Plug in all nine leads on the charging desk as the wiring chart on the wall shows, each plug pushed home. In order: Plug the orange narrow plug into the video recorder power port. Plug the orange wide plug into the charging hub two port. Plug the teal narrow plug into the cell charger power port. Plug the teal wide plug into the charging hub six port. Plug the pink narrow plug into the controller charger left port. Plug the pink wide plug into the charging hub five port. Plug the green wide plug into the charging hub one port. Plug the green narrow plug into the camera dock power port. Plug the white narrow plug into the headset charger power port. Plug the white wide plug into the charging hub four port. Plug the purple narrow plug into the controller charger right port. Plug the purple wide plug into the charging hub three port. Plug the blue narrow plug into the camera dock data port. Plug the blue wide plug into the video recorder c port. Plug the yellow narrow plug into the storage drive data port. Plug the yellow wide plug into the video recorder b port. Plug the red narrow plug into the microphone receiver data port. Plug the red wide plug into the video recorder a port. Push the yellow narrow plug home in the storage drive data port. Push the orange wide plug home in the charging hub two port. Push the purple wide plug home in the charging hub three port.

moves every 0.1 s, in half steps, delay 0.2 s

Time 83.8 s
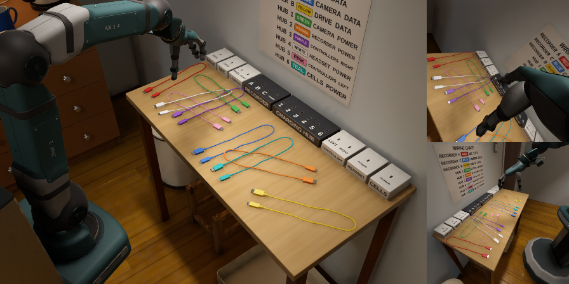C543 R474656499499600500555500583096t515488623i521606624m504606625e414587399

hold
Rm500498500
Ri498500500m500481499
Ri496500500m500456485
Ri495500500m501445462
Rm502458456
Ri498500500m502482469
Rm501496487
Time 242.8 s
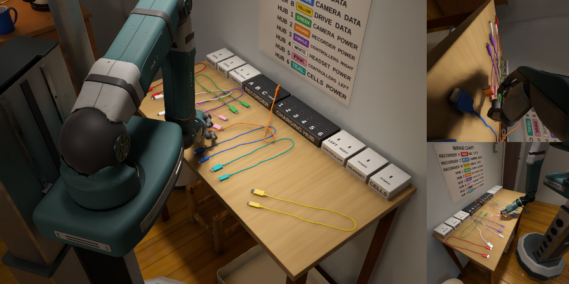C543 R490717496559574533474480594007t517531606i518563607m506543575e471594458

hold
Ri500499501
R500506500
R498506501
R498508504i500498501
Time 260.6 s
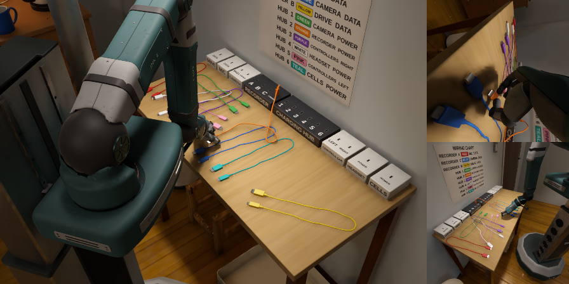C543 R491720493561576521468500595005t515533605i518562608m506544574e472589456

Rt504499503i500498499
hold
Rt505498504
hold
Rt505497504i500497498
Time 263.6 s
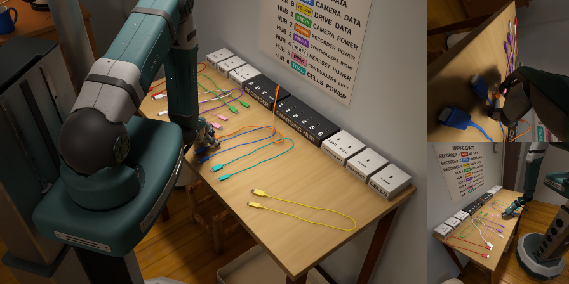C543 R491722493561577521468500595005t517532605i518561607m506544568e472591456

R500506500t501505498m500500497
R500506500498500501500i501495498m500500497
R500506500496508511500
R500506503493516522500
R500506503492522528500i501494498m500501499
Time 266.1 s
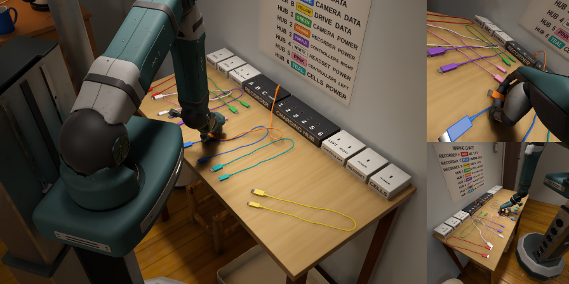C543 R486723495481597517568500573004t516534604i518562608m506545563e475585453

R497508497520528517500
R499508498523528517500
R499508498524526516500
R499508498526524515500
R499510498529524515500
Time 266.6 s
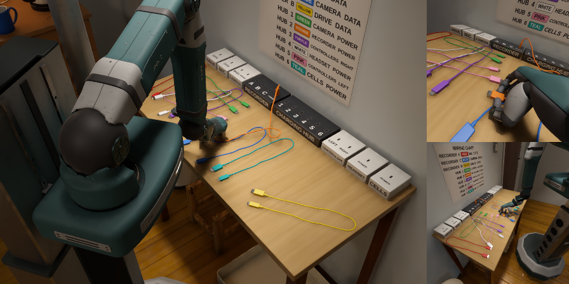C543 R485722496474587541584500554004t516534604i518562608m506545563e476590454

R499508498529522515500
R500508497530520514500
R500510500533518514500
R500508500532516513500
R500508500522510508500
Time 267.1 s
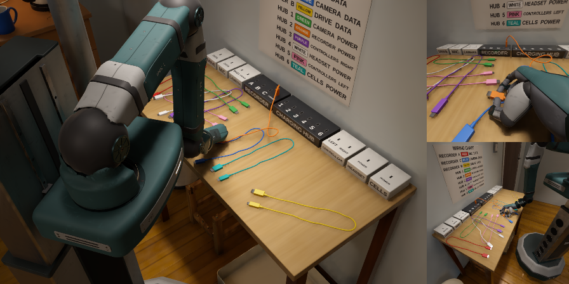C543 R485722497473569567593500537004t518534604i518562608m506545563e477600457

hold
hold
hold
hold
hold
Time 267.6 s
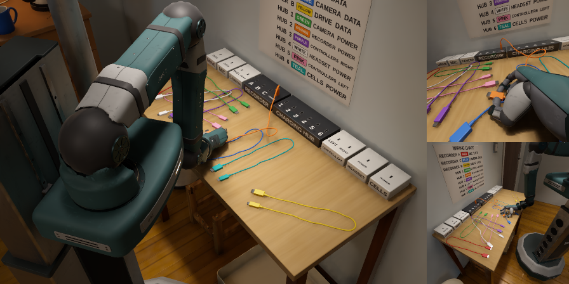C543 R485722497474562574594499533004t518534604i518562608m506545563e477605458

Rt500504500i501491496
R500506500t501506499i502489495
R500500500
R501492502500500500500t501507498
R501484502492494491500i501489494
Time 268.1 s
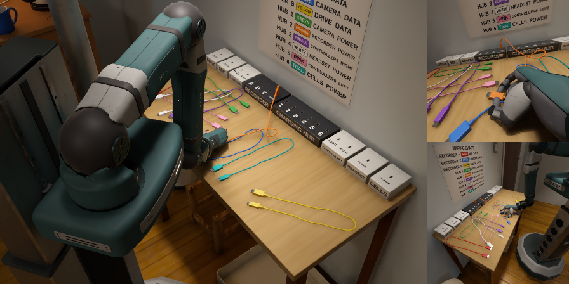C543 R485722497474562574594499533004t518534604i519562609m506545563e477605457

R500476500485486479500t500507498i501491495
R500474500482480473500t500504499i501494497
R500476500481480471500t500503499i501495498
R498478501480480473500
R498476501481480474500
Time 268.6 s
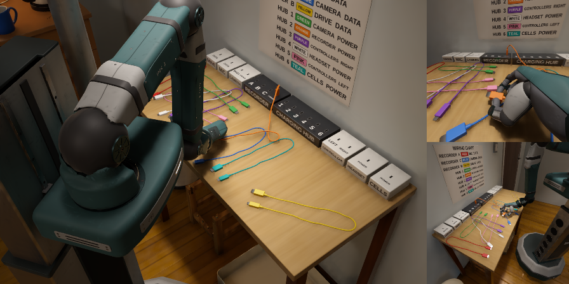C543 R486717497478575563588488545005t518533606i519561608m506545563e477595456

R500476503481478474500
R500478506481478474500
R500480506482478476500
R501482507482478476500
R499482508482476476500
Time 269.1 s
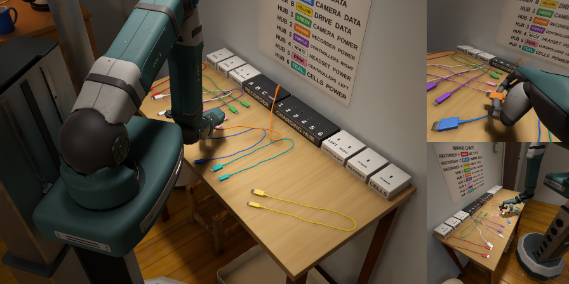C543 R486712497487588545573478565005t518533606i518561609m506545563e475585453

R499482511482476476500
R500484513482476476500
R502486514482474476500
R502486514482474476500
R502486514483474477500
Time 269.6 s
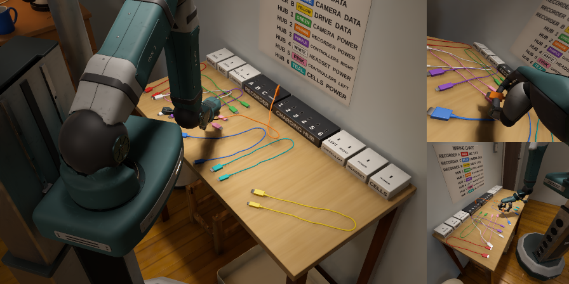C543 R487708499500596528550476583005t518533606i518561609m506545563e472577450

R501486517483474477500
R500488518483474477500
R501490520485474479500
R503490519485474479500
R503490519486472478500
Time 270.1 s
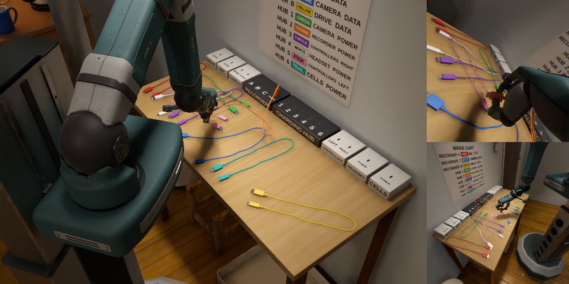C543 R488705503516598515524481595005t518533606i518561609m506545563e469572449

R501488520486472478500
R500490518485472479500
R500490518485472479500
R501490520486472478500
R501490520488474479500
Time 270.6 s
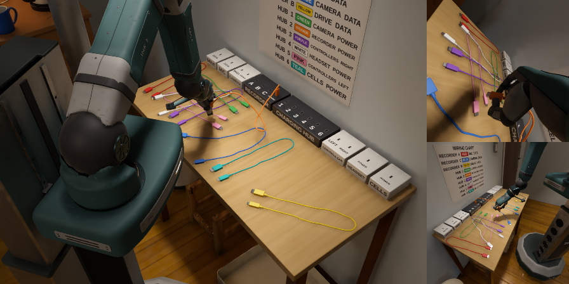C543 R489702508534594508496493600005t518533606i518561609m506545563e466570448

R501494510492484488500
R500498503496494495500
hold
hold
hold
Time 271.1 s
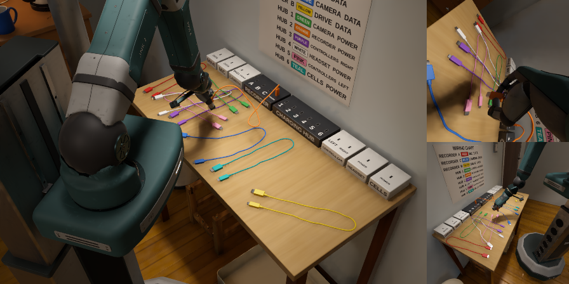C543 R490701511542591507482500598005t518533606i518561609m506545563e465569448

B500500493
B500500482
B500500468
R501498499 B500500456
R501498499 B500500444
B500500436
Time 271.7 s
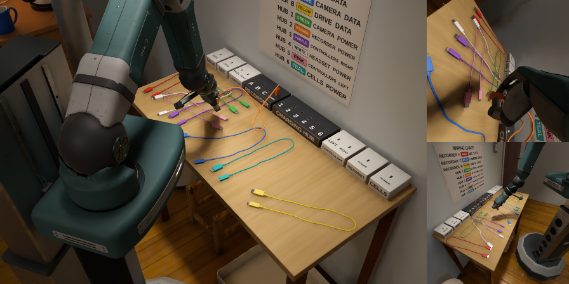C543 R498701506542591504489500599005t518533606i518561609m506545563e471569444

R501500499 B500500429
B500500425
B500500422
B500500424
B500500426
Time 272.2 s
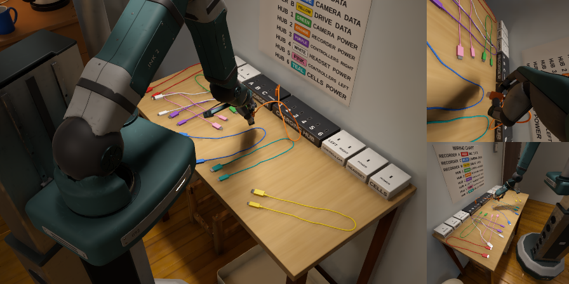C543 R526701485542591494514500599005t518533606i518561609m506545563e485569431

B500500431
B500500438
B500500448
B500500459
B500500472
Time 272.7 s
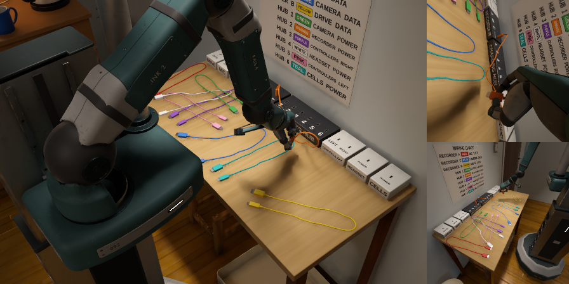C543 R548701457539591483539500592005t518533606i518561609m506545563e494569416

R500500502 B500500485
B498500495
R498500502 B493500500
B486500501
B477500501
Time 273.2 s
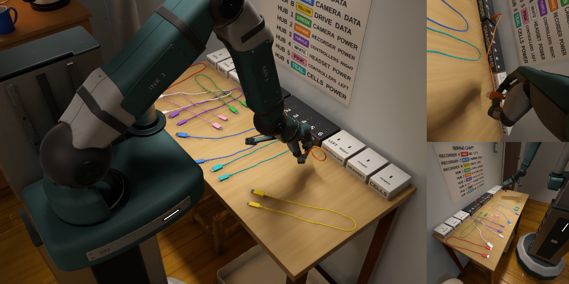C543 R553701448537591481546500589005t518533606i518561609m506545563e495569413

B470500500
B462500500
B456500500
B450500500
B444500500
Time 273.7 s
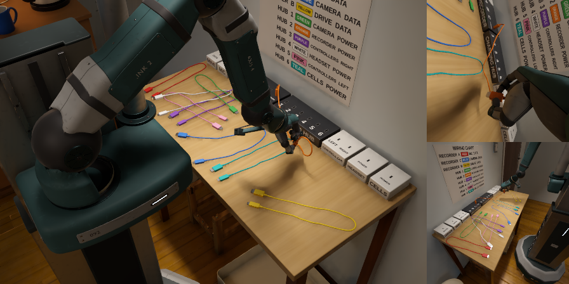C543 R544701461537591481546500589005t518533606i518561609m506545563e485569428

B439500500
B435500499
B432500499
B430500500
B428500500
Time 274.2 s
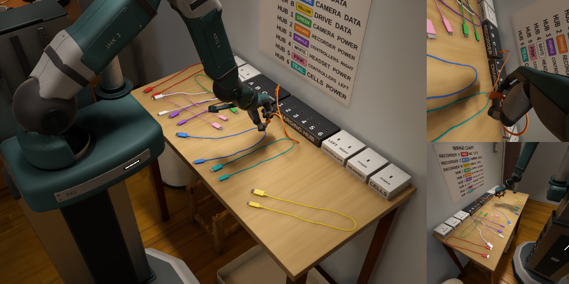C543 R526701487537591481546500589005t518533606i518561609m506545563e467569455

B427500500
B428500499
B429500499
B431500500
B433500500
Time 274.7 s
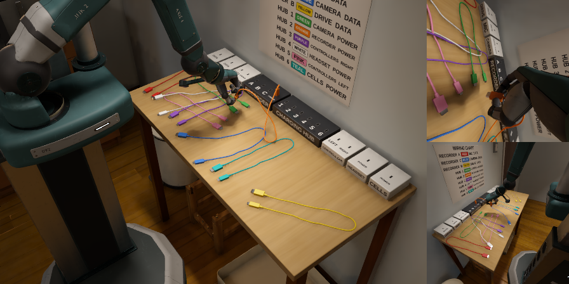C543 R505701519537591481546500589005t518533606i518561609m506545563e445569487

B437500500
B441500499
B447500500
B452500500
B459500500
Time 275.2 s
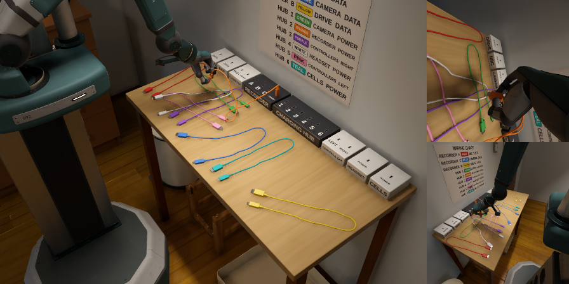C543 R486701547537591480546500589005t518533606i518561609m506545563e427569514

B466500500
B474500500
B481500500
B488500500
hold
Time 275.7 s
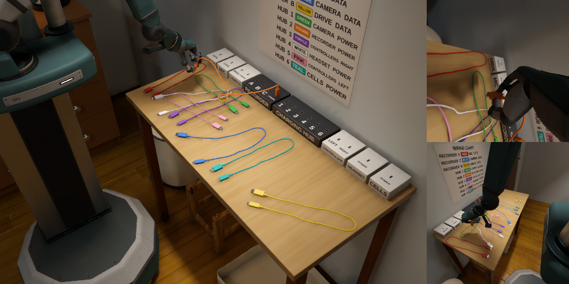C543 R475701563537591480546500589005t518533606i518561609m506545563e418569528

hold
hold
hold
hold
hold
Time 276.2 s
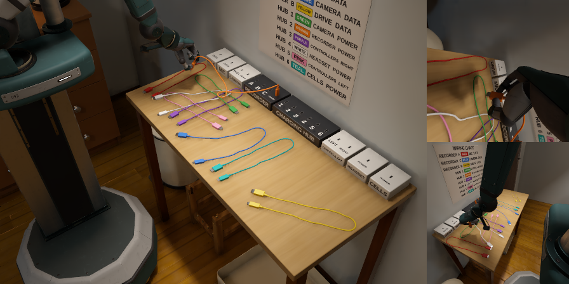C543 R474701564537591481546500589005t518533606i518561609m506545563e417569529

hold
R528496465500508500500
R556494432500518500500
R567492416500522500500
R568492415500522500500t500505498i501494496
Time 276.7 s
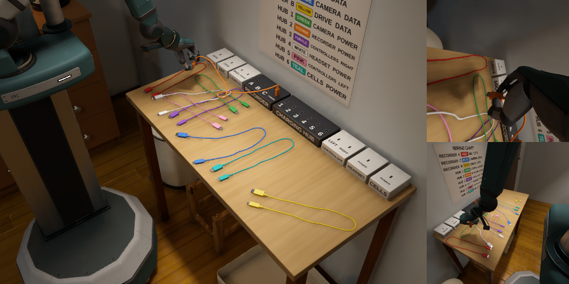C543 R478700560537591479550500587005t518533606i518561609m506545563e419569525

R568492415500520500500i501493496
R568492413500520498500t500507498i501492496
R568492413500520500500t500508497i502491496
R568492413500520500500t500509496i502490495
R568492415498518500500
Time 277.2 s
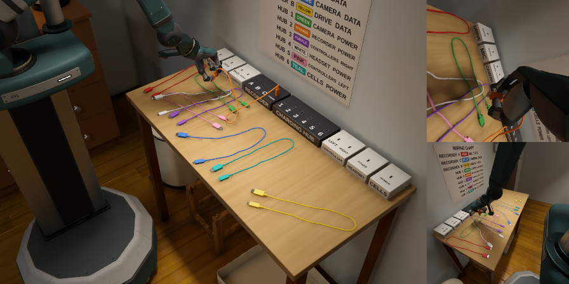C543 R496698538532591473566500575005t517533606i518560608m506545563e426571513

R568492415498518500500t501509496
R570490415498516498500
R573492420500516498500
R583492438500512500500
R595490457500508500500
